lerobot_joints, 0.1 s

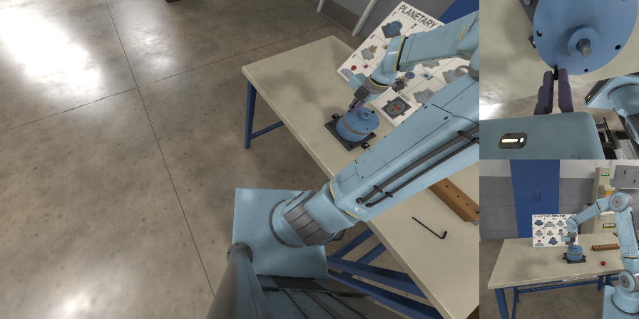R joints 51 22 29 109 -30 61 -145, 458 -215 978, 0 -1 -100, -92 -40 0, 9. Torso joints 463. Camera 1 188 1429, 43 3 -90, 6 -100 0
{"j1.pos": 50.9, "j2.pos": 22.1, "j3.pos": 29.0, "j4.pos": 108.7, "j5.pos": -30.0, "j6.pos": 61.1, "j7.pos": -145.1, "grip.pos": 12, "t1.pos": 462.9}

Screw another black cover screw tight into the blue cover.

{"j1.pos": 50.4, "j2.pos": 23.3, "j3.pos": 28.5, "j4.pos": 109.9, "j5.pos": -30.1, "j6.pos": 58.4, "j7.pos": -143.4, "grip.pos": 0, "t1.pos": 462.9}
